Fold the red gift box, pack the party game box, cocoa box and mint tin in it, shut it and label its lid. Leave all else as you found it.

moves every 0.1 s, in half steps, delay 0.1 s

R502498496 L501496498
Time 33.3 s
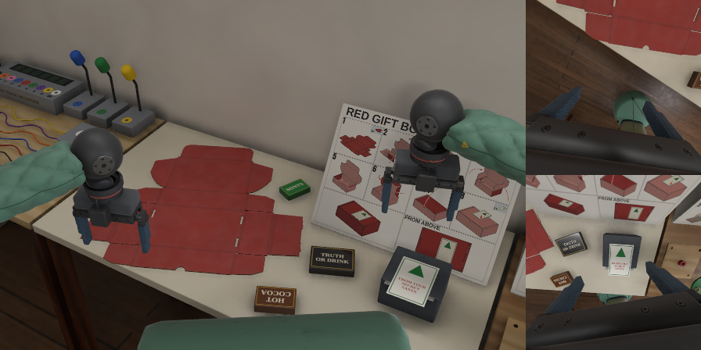C537 R573681460500600500598500480110e668644379 L428695453500600500598500480110e325659383

R501492498 L502490496
R501476498e494486508 L502476496e506484510
R501458498e494470508 L501460498e506470510
R502450496e494462508 L501450498e505460512
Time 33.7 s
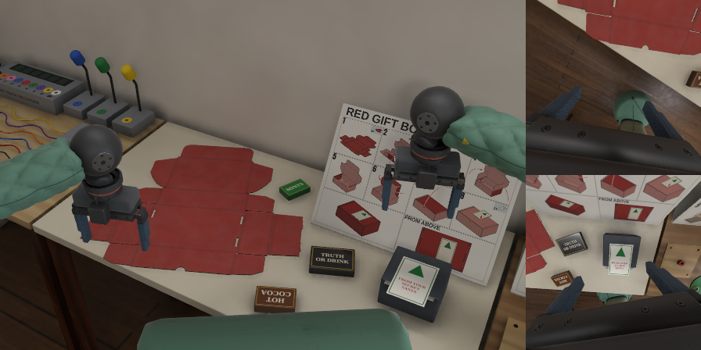C537 R573677461500600500598500480110e668641379 L428691453500600500598500480110e325656383

R500454496e495464509 L502452496e505460512
R502458496e495464509 L504456497e506458510
R501466498e496464507 L503464499e504458509
R502482496 Le506474510
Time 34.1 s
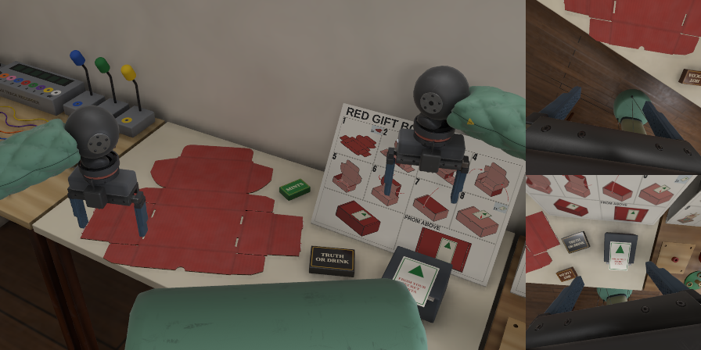C537 R573669460500600500598500480110e668635379 L428683453500600500598500480110e325649383

R502496496
hold
hold
hold
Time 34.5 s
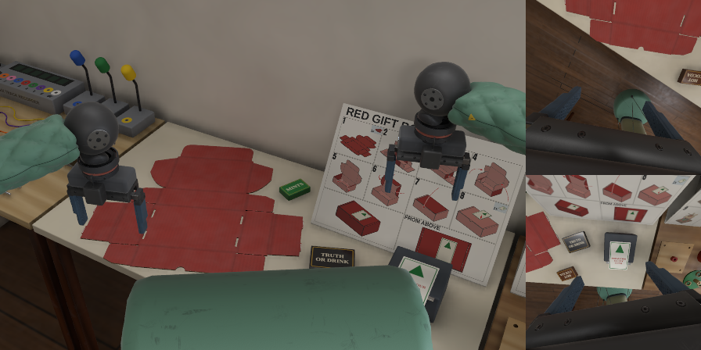C537 R573668460500600500598500480110e668631379 L428682454500600500598500480110e325646383

hold
B500504499
B499511498
B498519497
B497528496
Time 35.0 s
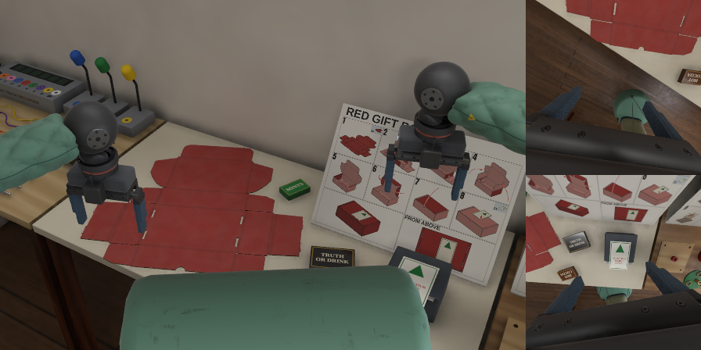C537 R572668460500600500598500480110e666631379 L427682454500600500598500480110e323646384

B497535495
B496541494
B495548493
B495552492
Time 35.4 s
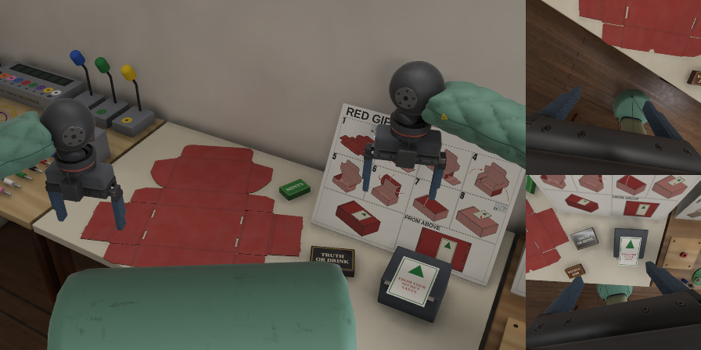C537 R558668461500600500598500478110e649631378 L413682457500600500598500478110e306646389

L499496497 B495556492
B495560491
B495561491
B494560491
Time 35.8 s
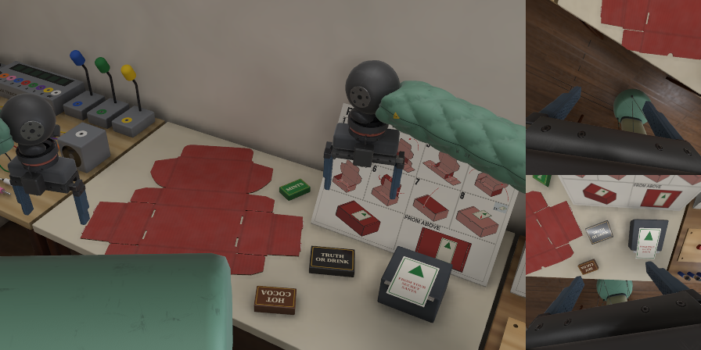C537 R542668462500600500597500476110e633631377 L397682461500600500597500476110e291646394

B494560491
B495558491
B495555492
B495549493
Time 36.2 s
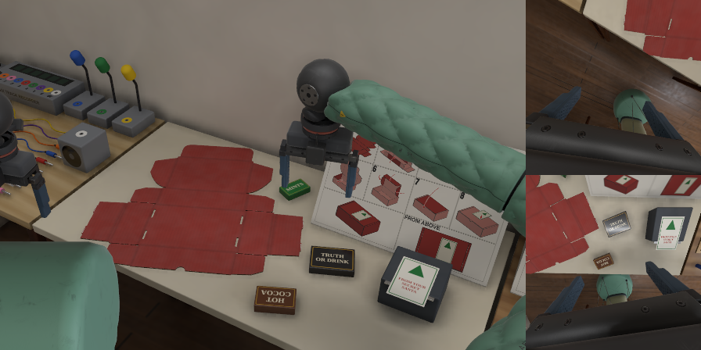C537 R519668464500600500596500473110e606631376 L374682467500600500596500473110e265646405

B496544494
B497538494
B497531496
B497523497
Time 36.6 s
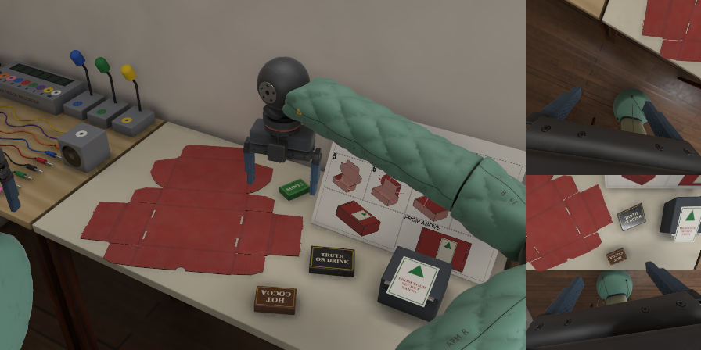C537 R505668465500600500596500472110e592632376 L361682471500600500596500472110e251646411

B498515498
hold
hold
hold
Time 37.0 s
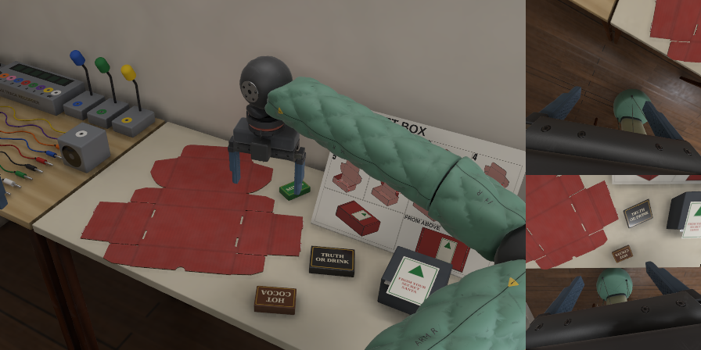C537 R501668466500600500596500471110e589632376 L356682472500600500596500471110e247646412

R497530535 L530518532
R493560573501500498494 L560540566501500498495
R492584600507496499500 L582554589504498497500
R495586602513492500485 L584554593511496497488e573510589
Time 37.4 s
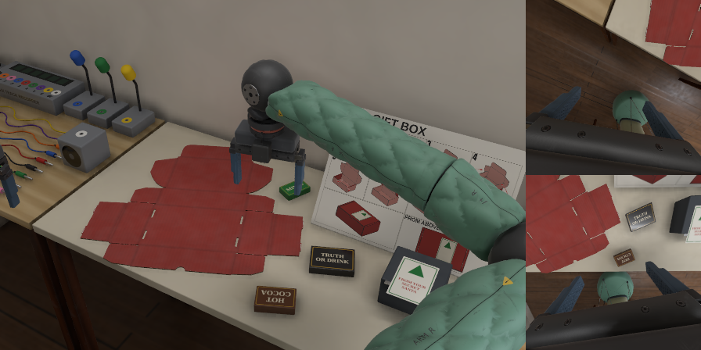C537 R501676475501600500596500471104e584636383 L364687480501600500596499471106e255647423

R498582597520490501500e479532530 L584550588516492495500e570510581
R497574594523490499492e468544542 L584544584519490494492
R497572594525488500500e465550545 L584544584522490493500
R493578598525488500491 L584546588523492492492
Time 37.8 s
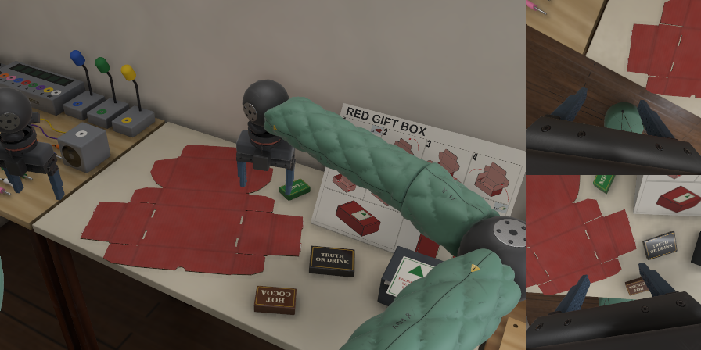C537 R500691493500599511597503477087e580641389 L379697497503600508597499476090e265648434

R498580601525488500500 L584550593521492491500e579526565
R496578597523488499494 L582548592520490492492
R496580596522488501500 L583546590522490493500
R496582593521490500500 L584548588522490493500
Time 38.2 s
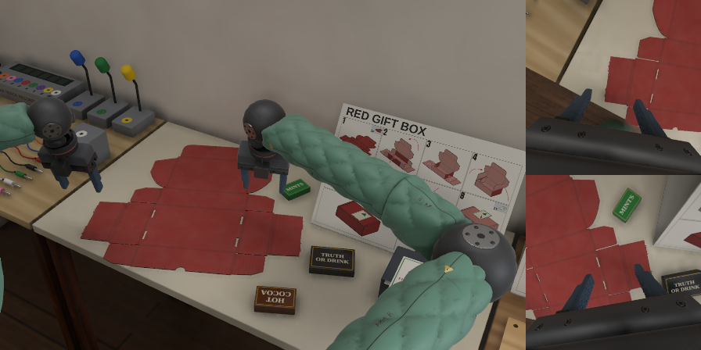C537 R499710516499596527599505487072e572653398 L398709518507597523598497483074e283654448

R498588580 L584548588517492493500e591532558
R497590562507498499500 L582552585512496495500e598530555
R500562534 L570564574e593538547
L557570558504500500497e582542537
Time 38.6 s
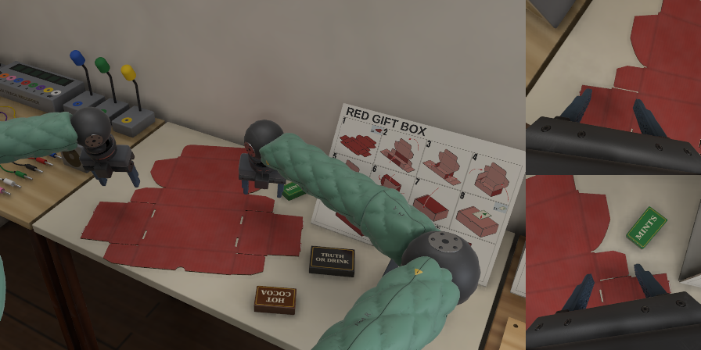C537 R498726530498594534599506491072e566661404 L413719533510594532599495486074e296659456

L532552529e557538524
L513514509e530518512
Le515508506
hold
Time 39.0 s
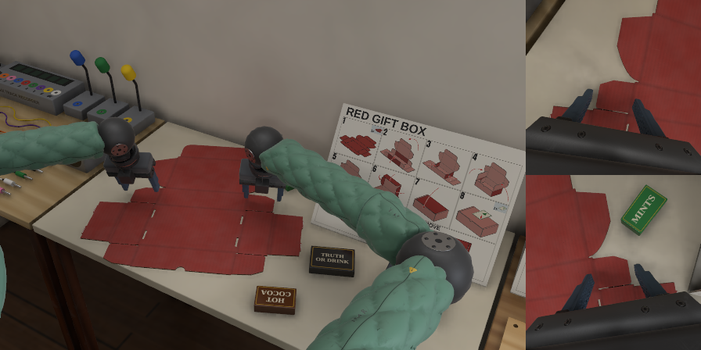C537 R498729532498594535599506491072e565662404 L420729541509594533599495486071e305663460

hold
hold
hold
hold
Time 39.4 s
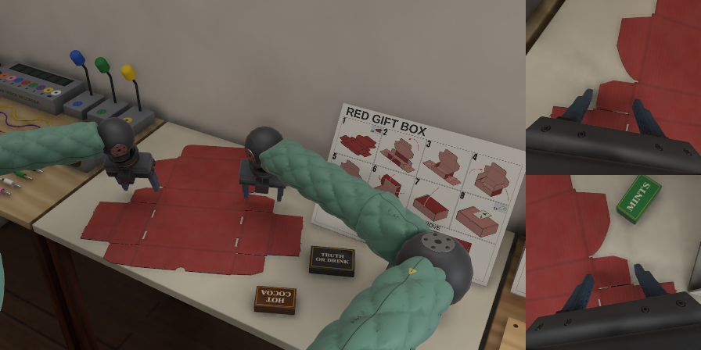C537 R498729532498594535599506491072e565662404 L421729541510594533599495486071e305663460

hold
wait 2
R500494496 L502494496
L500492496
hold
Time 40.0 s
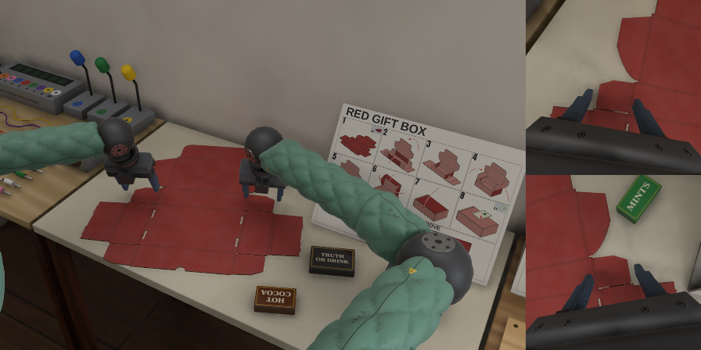C537 R498729532498594535599506491072e565662404 L420729541510594533599495486071e305663460

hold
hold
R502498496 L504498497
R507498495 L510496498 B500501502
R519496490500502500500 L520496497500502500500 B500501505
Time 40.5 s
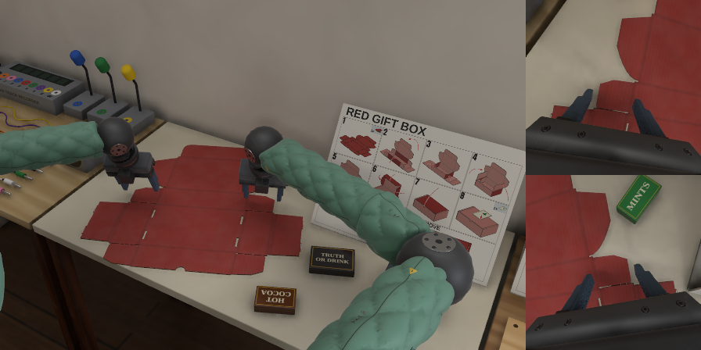C537 R498729532498594535599506491072e565662404 L420729541510594533599495486071e305663460

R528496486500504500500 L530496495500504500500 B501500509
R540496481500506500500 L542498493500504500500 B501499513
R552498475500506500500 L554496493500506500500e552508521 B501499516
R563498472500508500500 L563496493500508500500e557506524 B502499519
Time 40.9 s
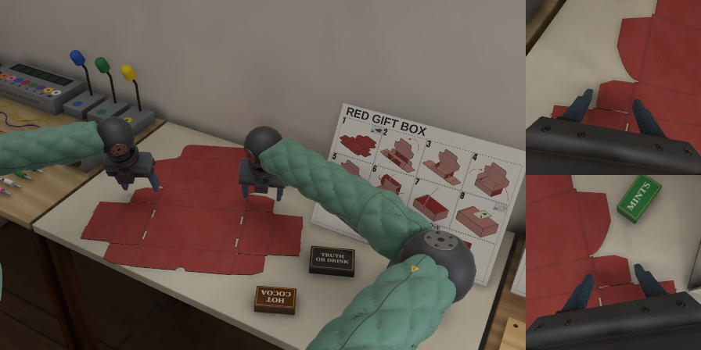C537 R499729532498594535599506491072e567662405 L421729541510594533599495487071e306664459

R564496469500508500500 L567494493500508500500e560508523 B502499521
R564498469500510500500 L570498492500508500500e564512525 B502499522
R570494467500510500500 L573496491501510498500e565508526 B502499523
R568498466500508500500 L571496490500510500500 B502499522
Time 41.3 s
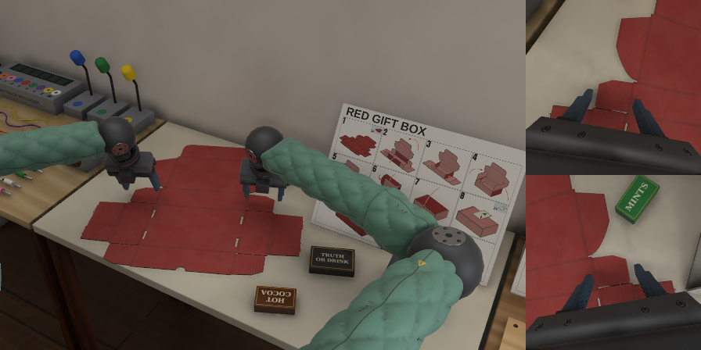C537 R498729532498594535599506491072e570662407 L421729541510594533599495487071e307664458

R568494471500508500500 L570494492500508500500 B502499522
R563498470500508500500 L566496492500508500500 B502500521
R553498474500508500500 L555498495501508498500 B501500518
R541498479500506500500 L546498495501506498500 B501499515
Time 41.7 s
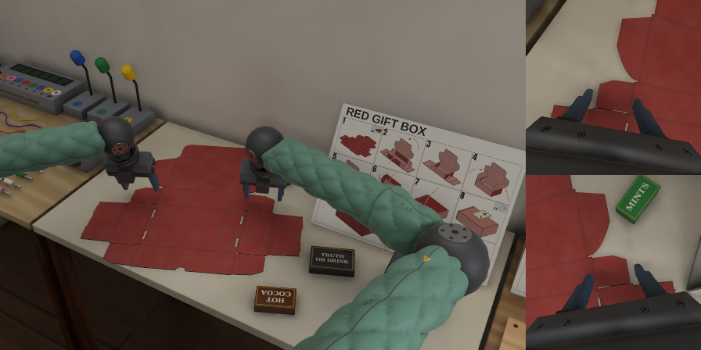C537 R499729532498594535599506491072e573661409 L421728541510594533599494486071e307665456

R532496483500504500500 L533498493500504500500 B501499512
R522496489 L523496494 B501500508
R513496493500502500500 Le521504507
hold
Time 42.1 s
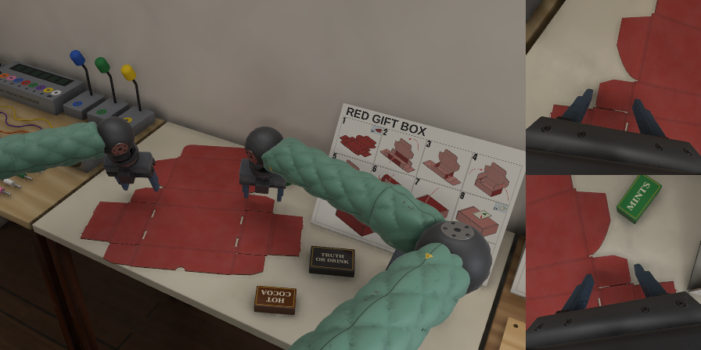C537 R498729532497594535599506491072e573661410 L420729541510594533599494487071e308665455

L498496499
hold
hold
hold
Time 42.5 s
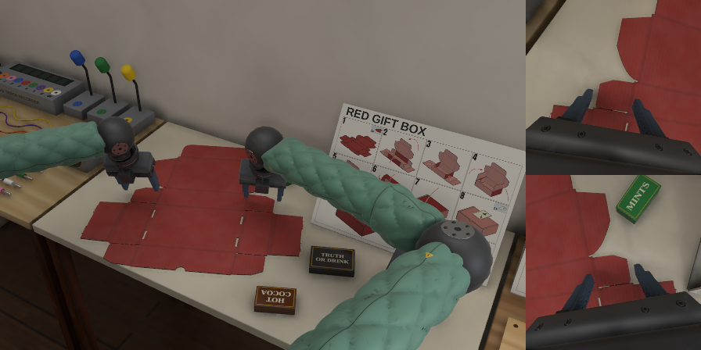C537 R498729532497594535599506491072e573661410 L420728541510594533599494487071e308665455

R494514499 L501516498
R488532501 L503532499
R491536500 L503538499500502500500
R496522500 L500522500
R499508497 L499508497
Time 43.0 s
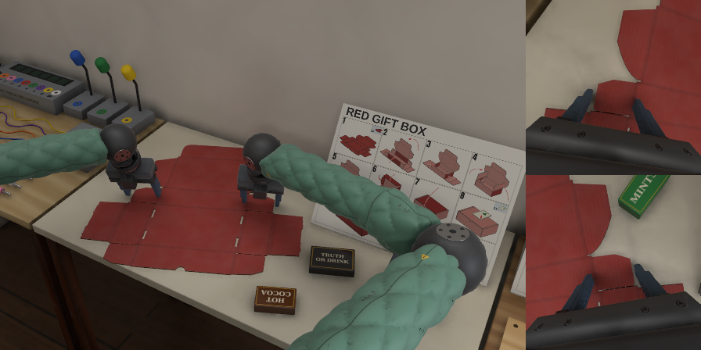C537 R497734532497594535599506491072e572663411 L421734541510594533599494487071e309668455

L499504497501500498500
hold
hold
R492500498 L505502496
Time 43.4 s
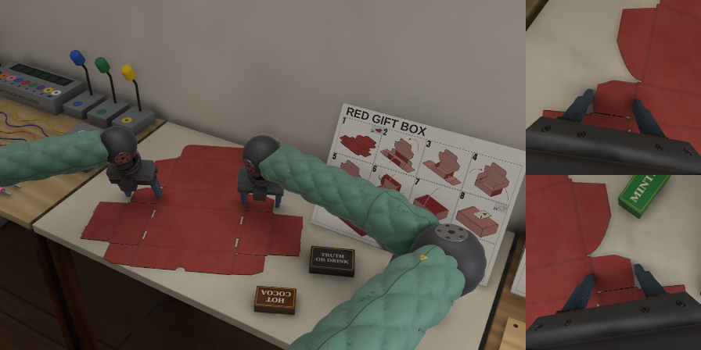C537 R497734532498593535599505491072e572664411 L421734541510594534599495486071e309668455

R488498498 L511498497
R488496498 L512496495
hold
R494496499
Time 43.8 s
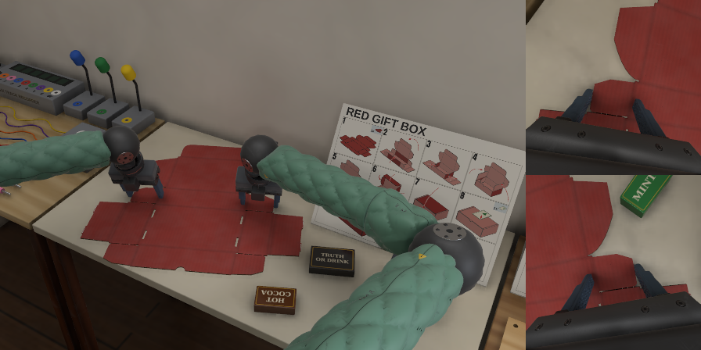C537 R496734532498594535599505491073e571663412 L423734541509594533599495486072e310668455

hold
R492488498 L502488496
R492480498 L502480496
R491468500 L505470496
R489462499 L507464495e518486509
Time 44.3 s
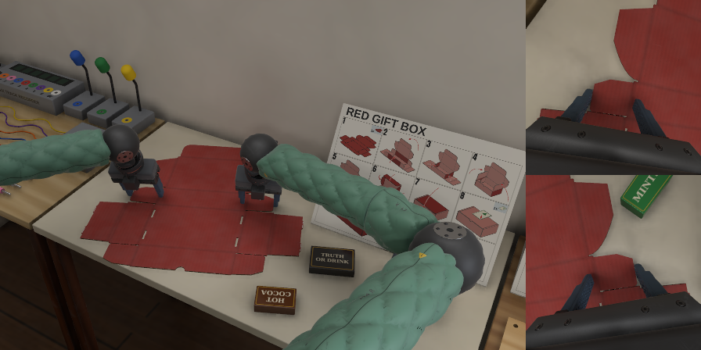C537 R496733532498594535599505491073e572662412 L423733541510594533599495486072e310667455

R487458500 L511460497e517488507
R488464498 L510462498e519492508
R504480497 L492482498
R521506495 L473504499
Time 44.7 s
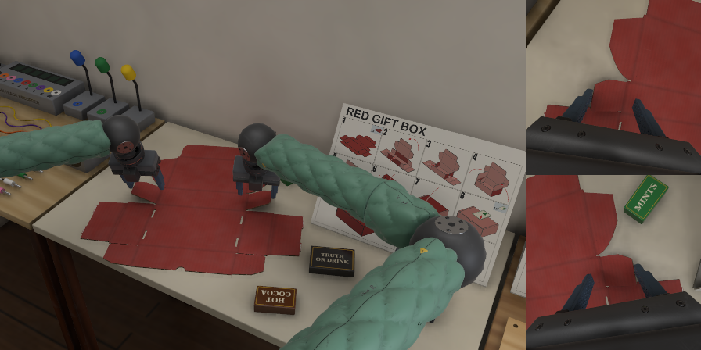C537 R494726532498594535599506491072e572660412 L424726541510594533599494486071e310664456

R522530498500504500500 L474532502500498500500
R504548500 L493550501500496500500
R488540501500504500500 L508542498
R484516500 L514514499501498498500
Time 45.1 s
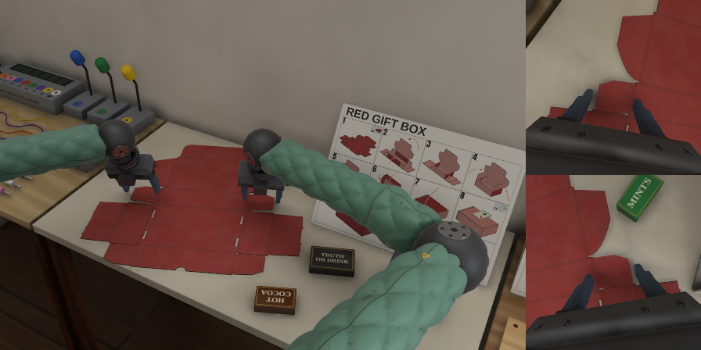C537 R497732532498594535599506489072e572663411 L421732541510594533599494488071e309667455

R488498498 L511498497
R492494498501500503500 L505494496499500497500
R489480499501498514500 L505480496498500487500e501510498
R487462500502498526500 L509464496498500474500e484512492
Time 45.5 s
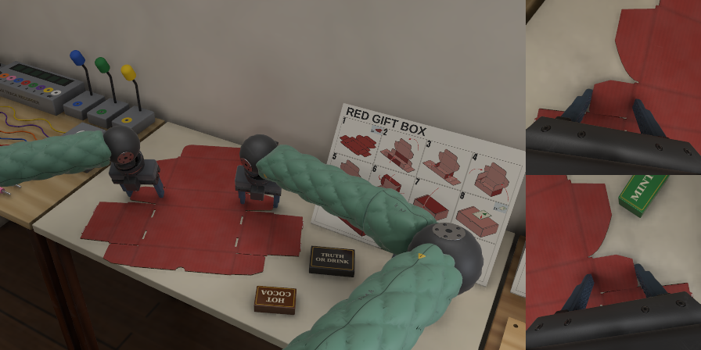C537 R496734533498594535599506488073e571664412 L423734541510594533599494489072e310668455

R478446499504500534496 L519448494497500464500e477518488
R468438501505500537500 L529440493496502461500e488518493
R451442503505498530500 L544442494498502470500e508514502
R448454504501500519500 L548452494499500481500
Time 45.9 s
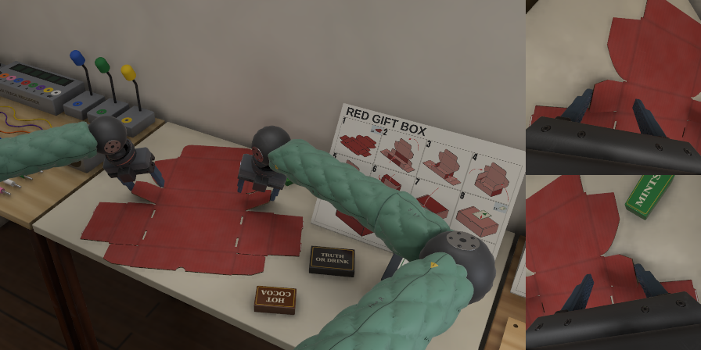C537 R493725533480591537596526488071e575665407 L425725541528591531596474489072e304669453

R462470503500500509500 L535470494
R484484500500500504500 L513486498
L499494497501500498500
R497494496502500501503
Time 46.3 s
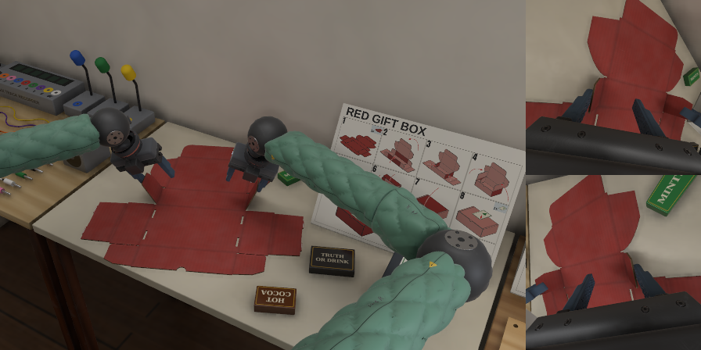C537 R486720534472588537593534489070e574665409 L432720540535589530594466489071e306669454

hold
L498496499
hold
hold
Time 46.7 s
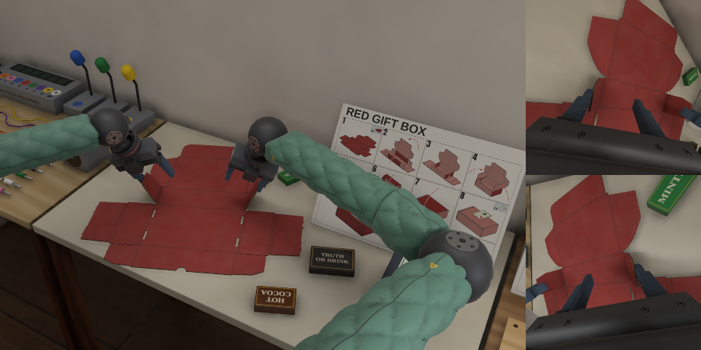C537 R486719534472588538593534489073e574665408 L432719540536588531593466489071e306669454

hold
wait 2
R496496498 L496496498
hold
R496496498
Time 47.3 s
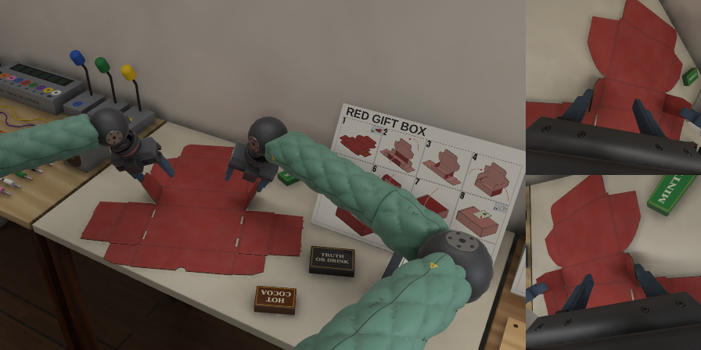C537 R486719534472588538593534489073e574665408 L432719540536588531593466489071e306669453

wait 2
R486500497500488496463 L510500494503512504465
R471506496502476492500 L524506490503524506500
R449516498504480497500 L545518488504520502500
R440528502503490504500 L556528489501510494500
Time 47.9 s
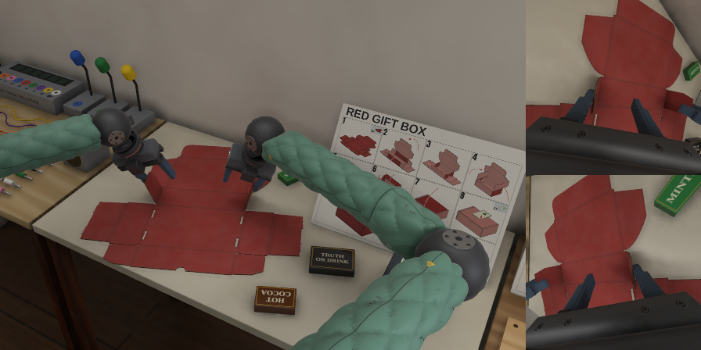C537 R483720534471589536595532497057e573665410 L434720539536589529593468481055e308669454

R446536503502494513500e471534521 L550536491499506488500
R462538503503494515500 L532540495499506486500
R482532500 L516534495499504488500
R488524496500498504500 L509526496e516524500
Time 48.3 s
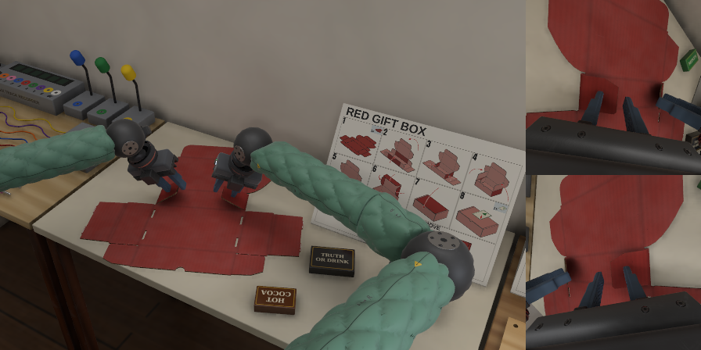C537 R473728535462585536592539504036e569671413 L445729538544586526589461475036e313678455

R495510497 L504510497
R496502498
hold
R496502498
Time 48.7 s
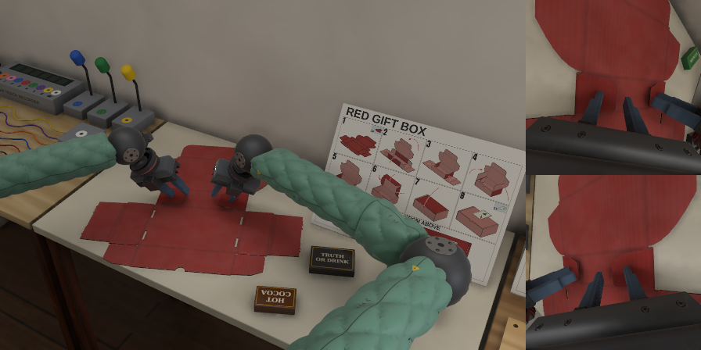C537 R472731534462585536592540504036e568672413 L445731538545585526589461475036e313678455

hold
R498498499499502497500 L499498497500498500500
R504480497498506487500 L494480499501496512500
R513458498497510476500 L484460500501492523500
R534446496498512470500 L464446503504488531500
